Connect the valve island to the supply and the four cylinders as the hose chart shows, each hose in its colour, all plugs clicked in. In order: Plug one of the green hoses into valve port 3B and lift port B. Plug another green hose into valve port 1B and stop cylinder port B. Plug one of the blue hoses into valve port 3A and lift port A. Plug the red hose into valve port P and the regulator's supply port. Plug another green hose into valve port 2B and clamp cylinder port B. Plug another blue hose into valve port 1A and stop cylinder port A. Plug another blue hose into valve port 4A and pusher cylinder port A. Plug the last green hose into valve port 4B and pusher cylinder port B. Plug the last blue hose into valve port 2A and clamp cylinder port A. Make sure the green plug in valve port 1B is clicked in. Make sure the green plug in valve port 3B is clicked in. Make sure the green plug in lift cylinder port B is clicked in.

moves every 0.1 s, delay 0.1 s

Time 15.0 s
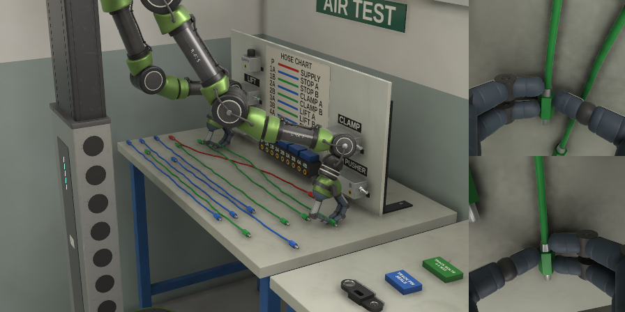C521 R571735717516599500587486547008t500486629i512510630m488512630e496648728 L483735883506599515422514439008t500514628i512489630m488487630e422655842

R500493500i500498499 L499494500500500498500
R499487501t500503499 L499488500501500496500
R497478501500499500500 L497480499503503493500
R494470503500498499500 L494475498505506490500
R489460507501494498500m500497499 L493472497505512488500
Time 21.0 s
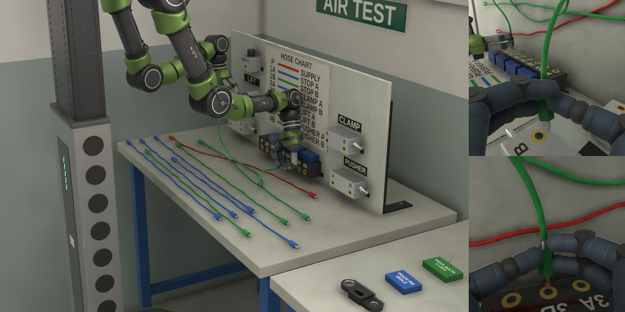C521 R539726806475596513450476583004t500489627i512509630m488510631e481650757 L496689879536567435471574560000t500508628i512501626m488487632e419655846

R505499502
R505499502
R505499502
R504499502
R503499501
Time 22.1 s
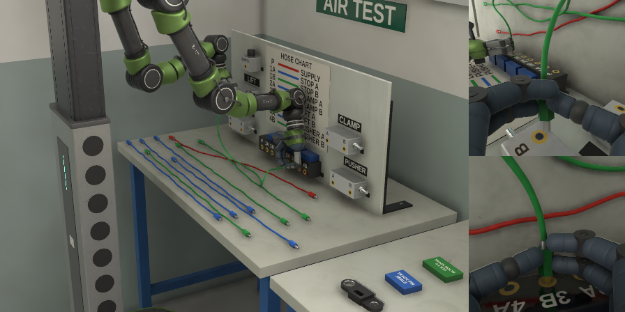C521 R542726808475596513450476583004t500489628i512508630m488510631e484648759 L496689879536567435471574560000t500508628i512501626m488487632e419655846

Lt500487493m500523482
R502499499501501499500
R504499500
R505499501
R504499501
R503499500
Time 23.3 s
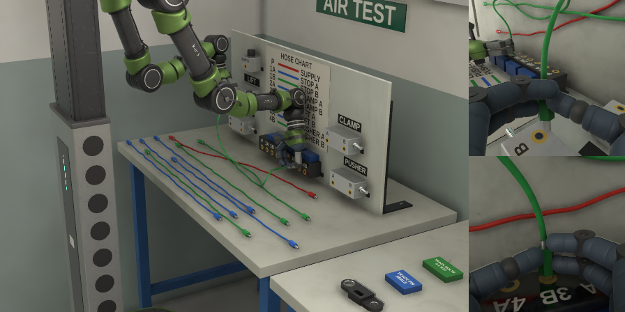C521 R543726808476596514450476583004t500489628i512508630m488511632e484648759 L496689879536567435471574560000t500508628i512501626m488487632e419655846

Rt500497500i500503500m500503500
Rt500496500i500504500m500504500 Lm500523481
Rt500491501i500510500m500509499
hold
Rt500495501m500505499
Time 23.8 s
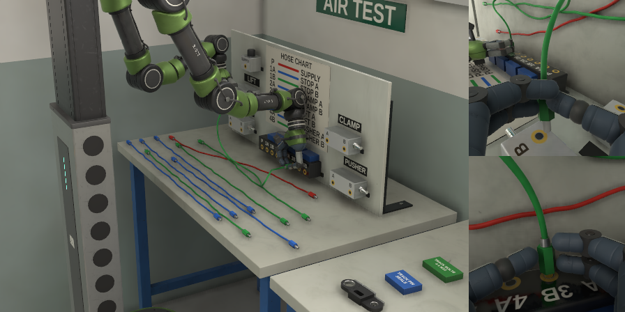C521 R543726808476596514450475583020t500481629i512516630m488519631e484648759 L496689879536567435471574560000t500508628i512501626m488487632e419655846

hold
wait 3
R499498499
R499496498
R499495498 Lt500488494m500524480
R500494498
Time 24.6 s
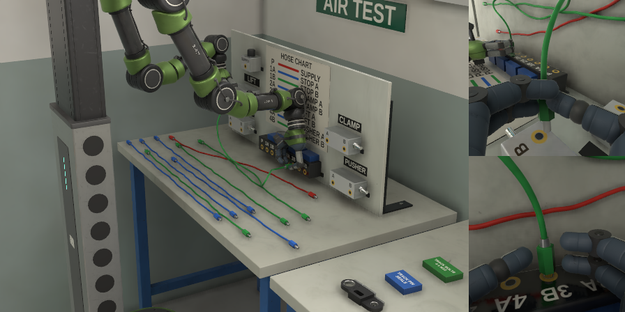C521 R543726808476596514450475583024t500479629i512519630m488520631e484648759 L496689879536567435471574560000t500508628i512501626m488487632e419655846

R500495498
hold
hold
hold
R499502499503500495500
R498505499505500490500
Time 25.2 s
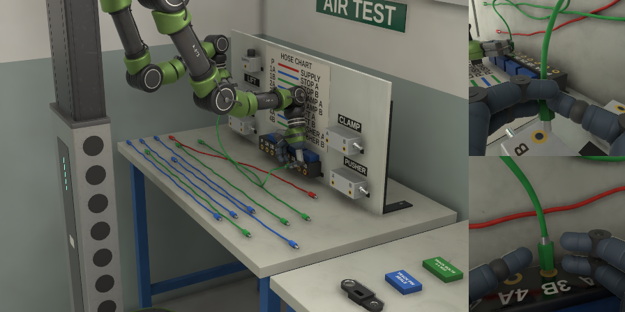C521 R543724808476596514450475583024t500479629i512519630m488520631e483649758 L496689879536567435471574560000t500508629i512501626m488488632e419655846

R497506498507500488500
R497505499506500489500
R498503499505500493500
hold
hold
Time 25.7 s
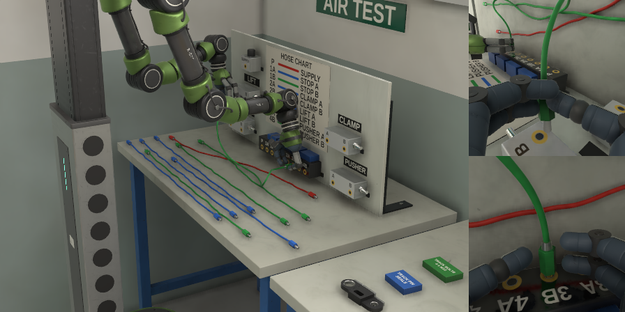C521 R543727808490597522447476581024t500479629i512519630m488520631e476653752 L496689879536567435471574560000t500508629i512501626m488488632e419655846

hold
hold
Rt500504500i500496500m500496499
Rm500495500
Rt500504500i500495500m500495500
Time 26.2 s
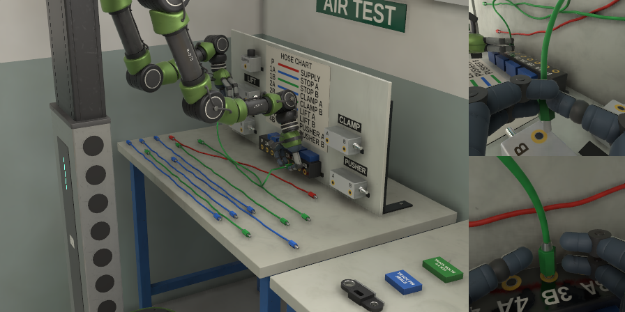C521 R543727808490597523447476581021t500481629i512518630m488519631e476653752 L496689879536567435471574560000t500508629i512501626m488488632e419655846

Rt500504500i500495500m500495500
Rt500504500i500495500m500495500
Rt500504500i500495500m500495500
Rt500504500i500495500m500495500
Rt500499500i500495500m500500499
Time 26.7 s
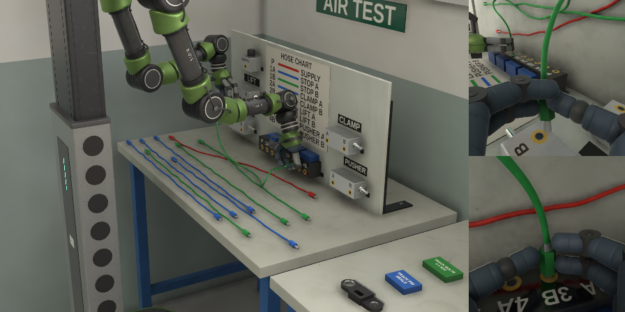C521 R543727808490597523447476581009t500486629i512511630m488513631e476653752 L496689879536567435471574560000t500508629i512501626m488488632e419655846

Rt500503498i500498499m500497498
Rt500511493i500492495m500491495
Rt500517489i500489493m500486493 Lm500524479
Rt500513492i500491494m500488494
Rt500508496i500493496m500490495
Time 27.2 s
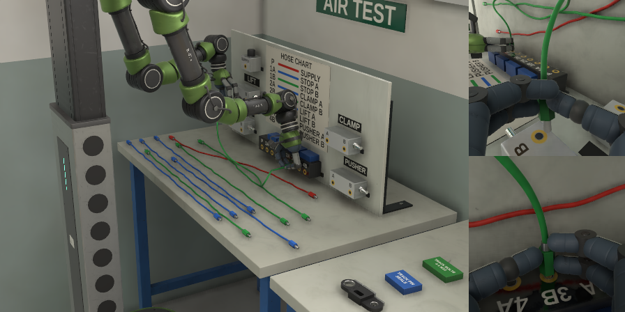C521 R543727808490597523447476581004t500490626i512509631m488512631e476653752 L496689879536567435471574560000t500508629i512501626m488488632e419655846

hold
Rm500491495
Rt500504499i500495497m500493496
Rt500502500i500497498m500495497
Rt500500501i500498499m500496498
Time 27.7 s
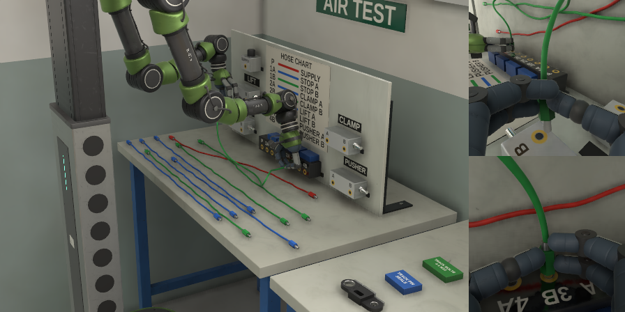C521 R543727808490597523447476581004t500490627i512510631m488512631e476653752 L496689879536567435471574560000t500508629i512501626m488488632e419655846

hold
hold
R501499500499502501500i500498498
R503499500499503501500
R505498502499503501500 Lt500489495m500524478
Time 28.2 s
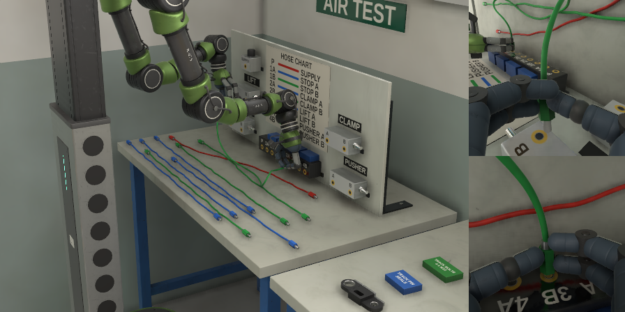C521 R543726808490597522448476582005t500489628i512510631m488512631e477653753 L496689879536567435471574560000t500508629i512501626m488488632e419655846

R508498503
R511498505
R515498507t500502499m500496498
R516498507501501499500t500503499i500497499m500495498
R515498506i500496498
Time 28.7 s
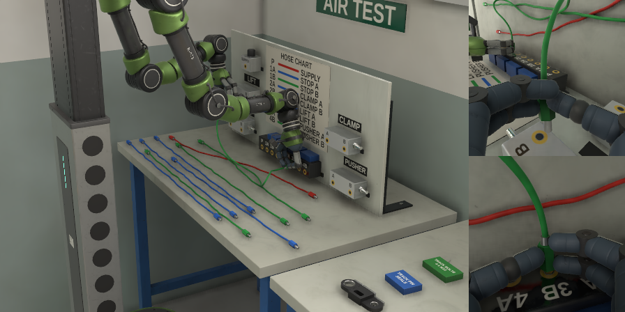C521 R544726809489597521449476583005t500489628i512511631m488512631e480651756 L495689879536567435471574560000t500508629i512501626m488488632e419654847

Rt500503499i500495498m500494497
R509499503
R504499500t500504498m500493497
R499500497i500494497m500493496
R497501496t500505497i500493497m500492496
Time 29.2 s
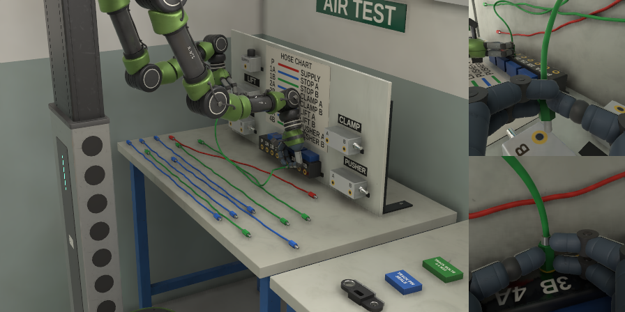C521 R545726809490597522449476583004t500490628i512511631m488512631e479651755 L496689879536567435471574560000t500508629i512501626m488488632e419654847

R495501495
Rt500506497m500491496
Rt500507496i500492496m500491495
hold
hold
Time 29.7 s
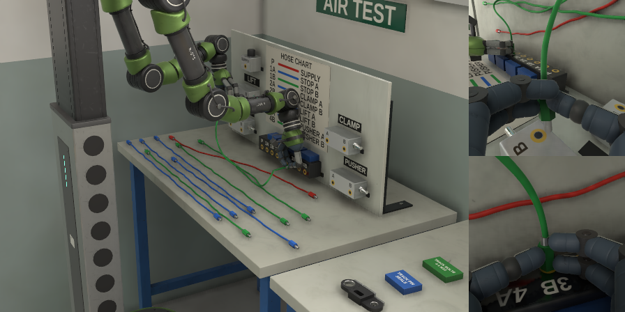C521 R545726809490597522450476583004t500490628i512510631m488512631e478652754 L496689880536567435471574560000t500508629i512501626m488488632e419655846

Rt500508495m500490495
R497501497t500509494i500491495m500489494
R501500499499501501500
R504499501499502502500t500510493
R509499503
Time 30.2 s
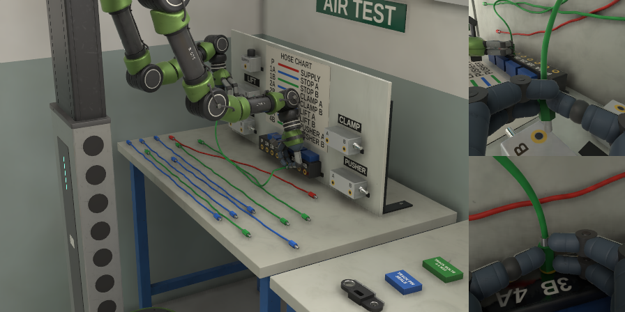C521 R545726809489597521451476584004t500490628i512510631m488512631e479651755 L496689879536567435471574560000t500508629i512501626m488488632e419655846

R513499505t500511492i500490494m500488493
R514499506
R514499506501501499500t500512492i500488493m500487492
hold
R512499505
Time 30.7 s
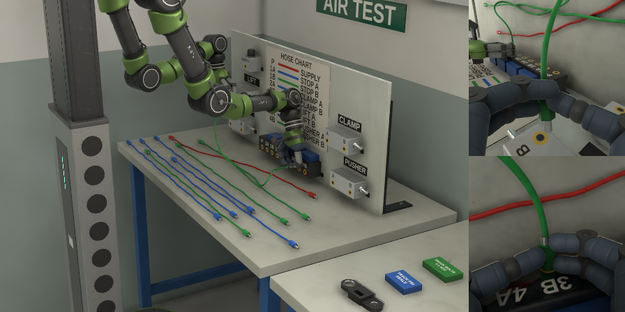C521 R545726809488597521452476584004t500490627i512510631m488512631e481650757 L495688879536567435471574560000t500508629i512501626m488488632e419654847

R507499502t500513491i500487493m500486492
R502500499
R500500498
R499501497t500514490i500486492m500485491
R499501498
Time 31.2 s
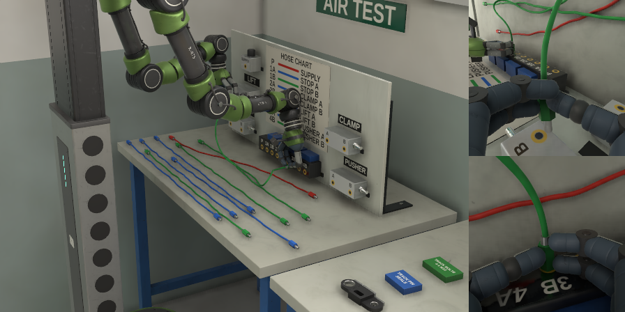C521 R545726809489597522452476584004t500490627i512510631m488512631e479651755 L496689880536567435471574560000t500508629i512501626m488488632e419654847

Rt500515489i500485491m500484490
hold
hold
hold
Rt500508495i500492496m500491496 Lt500490496m500524477
R500501498t500501500i500499500m500499500
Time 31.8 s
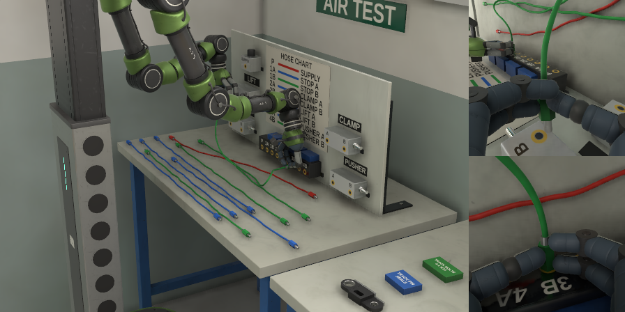C521 R545726809489597522452476584004t500490628i512510631m488512631e479651755 L496689879536567435471574560000t500508629i512501626m488488632e419655846

Rt500498500i500501500m500501500
Rt500497500i500503500m500503500
Rt500495500i500504500m500504500
Rt500491501i500510500m500508499
Rm500508499
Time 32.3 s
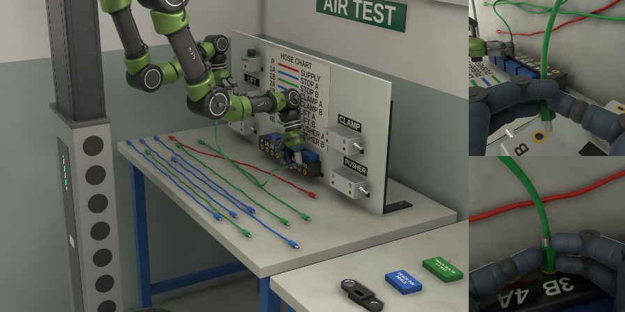C521 R545726809489597522452476584013t500485628i512514631m488516631e479651755 L496689879536567435471574560000t500509629i512501626m488488632e419655846

Rt500494501i500506500m500505499
Rt500497501i500502500m500501500
hold
R499499499
R499499499
R498497498 L497499498
R497495497 L492498496
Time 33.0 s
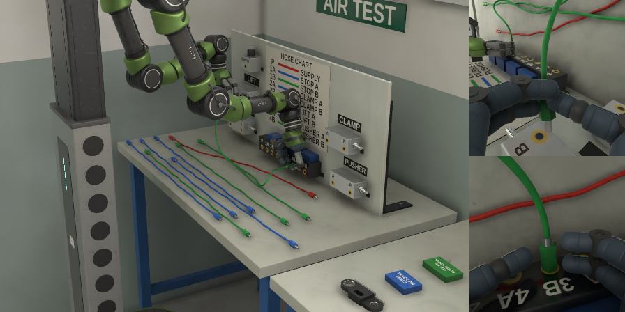C521 R545726809489597522452476584024t500479629i512520631m488520631e479651755 L496689879536567435471574560000t500509629i512501626m488488632e419655846

R493490493 L483499498500499501500
R489484488 L473502503501496502500
R483481480500502500500 L469507509501492504500
R477480472500505499500 L471509514502487506500
R475483466500510499500 L477511516503483508500
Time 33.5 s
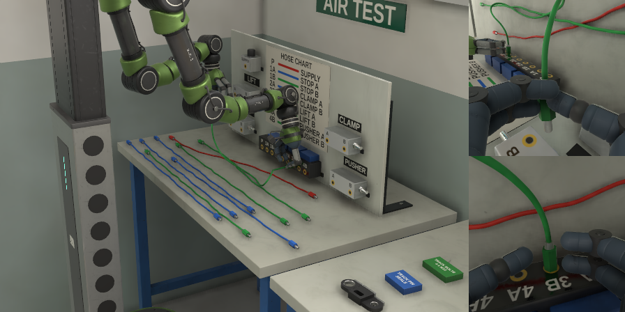C521 R541721804490597522453476585024t500479629i512520631m488520631e472655748 L487690881538569438465573559000t500509629i512501626m488488632e413656843

R478486463500514499500 L482511517504481509500
R484490464500518499500 L486511517504481509500
R490492465500519499500 L488511516504481509500
R494494466500520498500 L489510516503481509500
R496495468500520498500 L489510515503480510500
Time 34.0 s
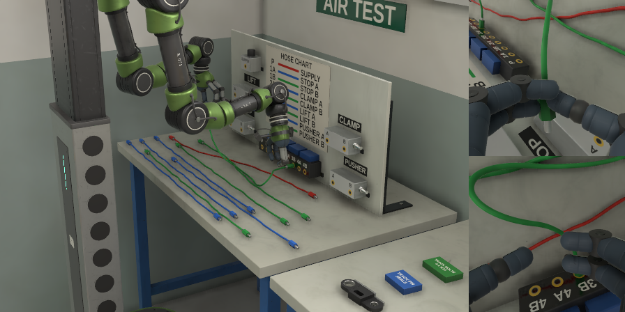C521 R534716789497597524473476593024t500479629i512520631m488520631e462658738 L480695889544577453441564549000t500509629i512501626m488488632e411657842

R498496469500520498500 L490509515503480510500
R499496470500520498500 L490509514504480510500
R502496471500520498500 L491509514504481509500
R502497471500520498500 L491509513504481509500
R504497472500520498500 L491509513504481509500
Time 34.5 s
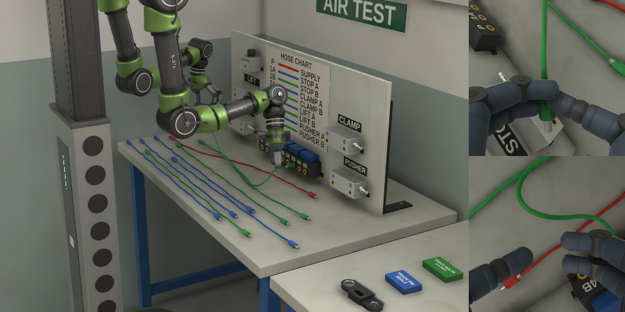C521 R534714776508597524502476597024t500479629i512520631m488520631e457659733 L476700896544585470420552531000t500509629i512501626m488488632e411657842

R504497472500520498500 L491509514505480508500
R506497473500520498500 L491509514506480507500
R506497473500520498500 L491509513506480506500
R507498474501520497500 L491510513506480506500
R507498474501520496500 L491510513506480506500
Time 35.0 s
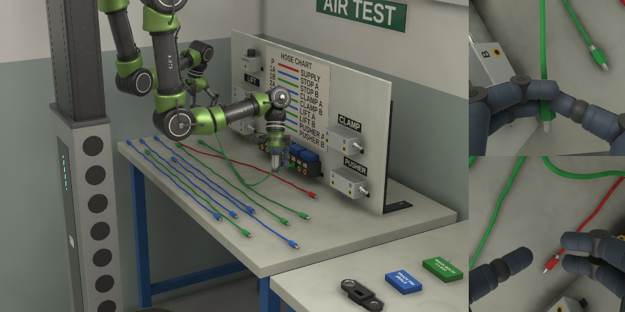C521 R537713764517596520530475592024t500479629i512520631m488520631e454659731 L473704903540591490409541509000t500509629i512501626m488488632e411657841

R508498474502520495500 L491511513506480506500
R508497474501520495500 L491512513506480506500
R509498474502520495500 L492513513506480505500
R510498473501520496500 L492514514505480506500
R511499472501520496500 L492516514504480506500
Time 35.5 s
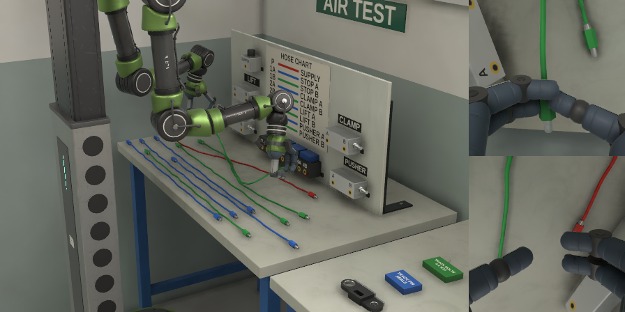C521 R541712753529594516554470579024t500479629i512520631m488520631e452659730 L469710909532594509407533484000t500509629i512501626m488488632e411657842

R511499472501520496500 L492518514503480507500
R512499471501520496500 L492521514502480508500
R513499470501520497500 L492525514500481509500
R514501468501520498500 L493529513497485510500
R516503467501519499500 L494532510495491509500
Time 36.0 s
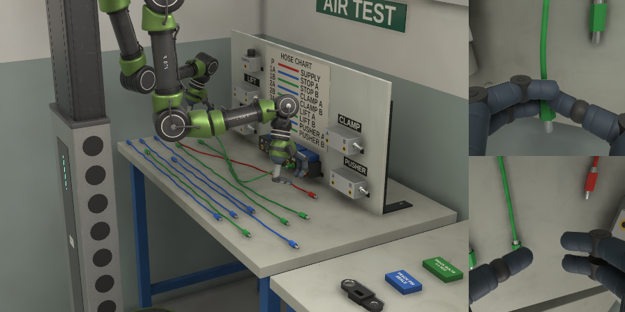C521 R547712740538592507573465559024t500479629i512520631m488520631e454659730 L465720916517597519412523458000t500509629i512501626m488488632e417655848

R515506468500516500500 L496530507494496507500
R514509472500511502500 L497525504
R510510480499506504500 L498518501
R505509488499503504500 L499511500
R502506494499501503500 L499505499
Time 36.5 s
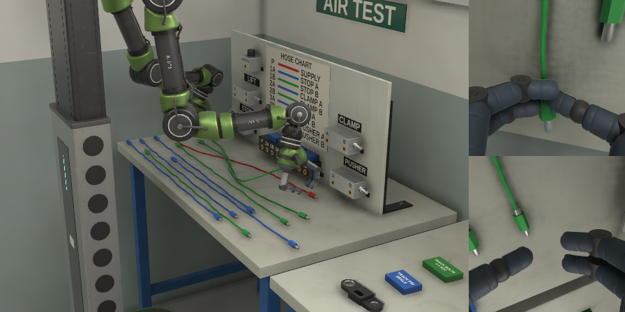C521 R553715729536593501584467544024t500479629i512520631m488520631e462658730 L464731918508599513413513452000t500509629i512501626m488488632e421652855

hold
hold
hold
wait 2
Lt500495498i500503498m500514490
L499500499t500499500i500501500m500501500
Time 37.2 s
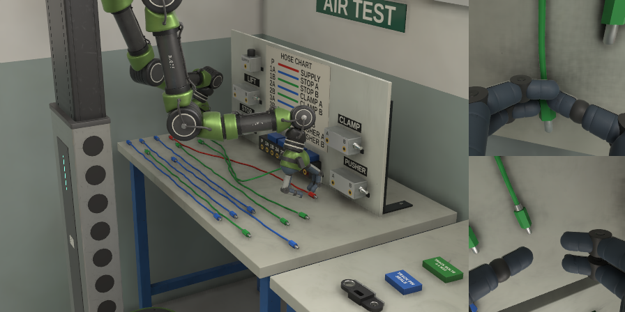C521 R553717728534594500585469544024t500479629i512520631m488520631e463658730 L464732918508599513413514452000t500509629i512501627m488488632e422652855

Lt500502500i500498500m500499500
Lt500503500i500497500m500497500
Lt500505500i500496499m500496499
Lt500508500i500488501m500492499
Lt500509500i500484503
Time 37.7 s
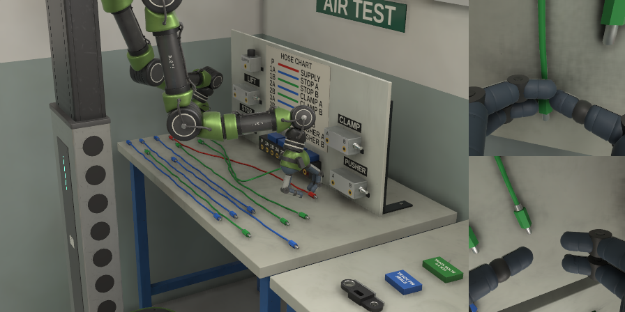C521 R553717728534594500585469544024t500479629i512520631m488520631e463658730 L464732918508599513413514452004t500512629i512497627m488484632e422652855

Lt500507500i500485503m500497499
hold
Lt500502500i500495501
hold
hold
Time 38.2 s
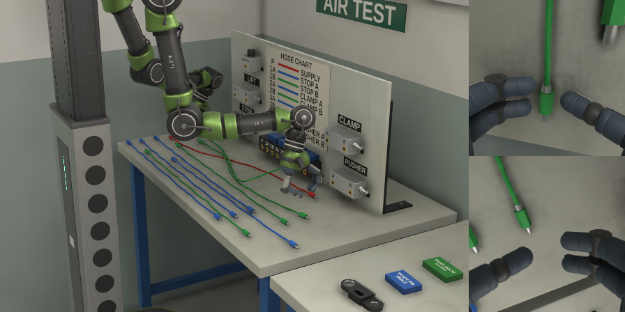C521 R553717728534594500585469544024t500479629i512520631m488520631e463658730 L464732918508599513413514452023t500521629i512481630m488480631e421652855

L500498500i500499501
L500497500
L500492500
L499486499
L499478499503500498500
L498470498507500494500
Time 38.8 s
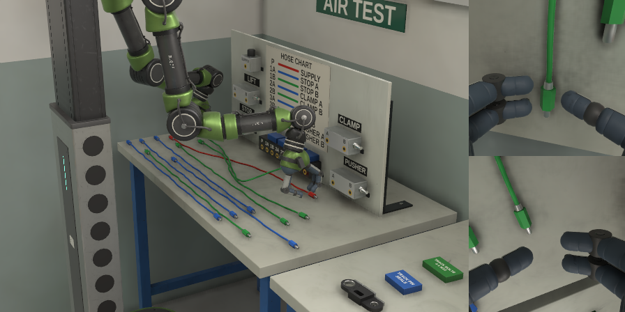C521 R553717728534594500585469544024t500479629i512520631m488520631e463658730 L464728918509599514413515452024t500521629i512480631m488480631e421652854

L498468498509500492500
L498470498509500492500
L498479499507500494500
L499489499
hold
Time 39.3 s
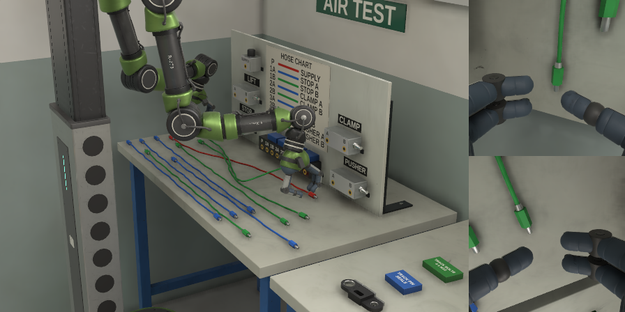C521 R553717728534594500585469544024t500479629i512520631m488520631e463658730 L464718918518595525415528454024t500521629i512480631m488480631e414656846

L500499500
hold
hold
hold
L498517502495498504500
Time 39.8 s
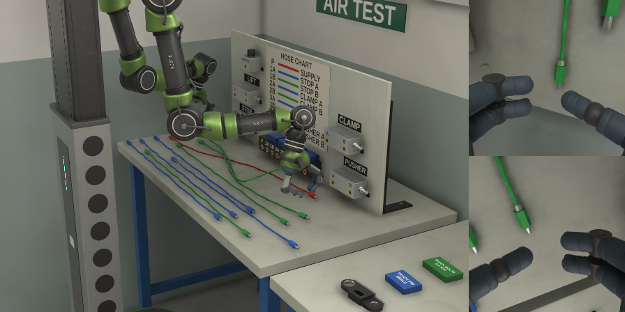C521 R553717728534594500585469544024t500479629i512520631m488520631e463658730 L464717918518595525416528454024t500521629i512480631m488480631e414656846

L498534504490496508500
L498541505489496509500
L498535503492498507500
L498526501496499503500
L498519499
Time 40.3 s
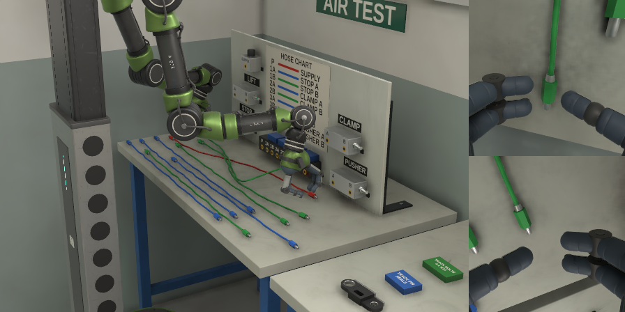C521 R553717728534594500585469544024t500479629i512520631m488520631e463658730 L463732920508599514415514449024t500521629i512480631m488480631e421652855

L499512499
L499508499500500500500
hold
hold
L500502499
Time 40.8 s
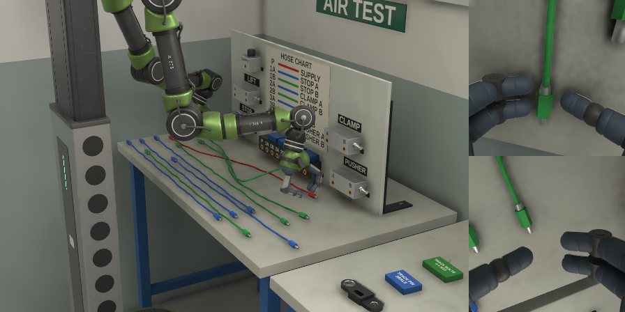C521 R553717728534594500585469544024t500479629i512520631m488520631e463658730 L463735919508599514415514448023t500520628i512480631m488480631e422651857

hold
Lt500501502
Lt500498502i500504500m500504500
Lt500497501i500505500m500505500
Lt500496501i500505500m500505500
L500502500t500496501i500505500m500505500
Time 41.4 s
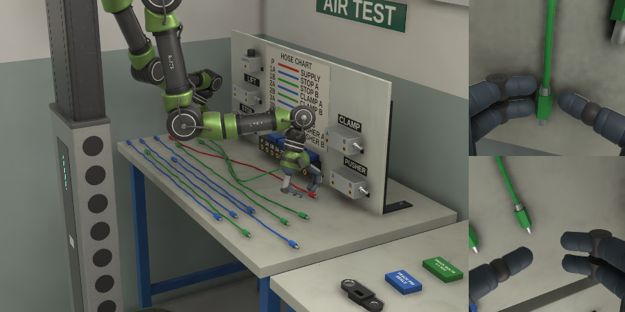C521 R553717728534594500585469544024t500479629i512520631m488520631e463658730 L463735919507599514415514448015t500517629i512484631m488484631e422651857

Lt500496501i500505500m500505500
Lt500496501i500505500m500505500
Lt500501501i500505500m500499500
Lt500502501i500503500m500499500
Lt500497498i500503498m500504498
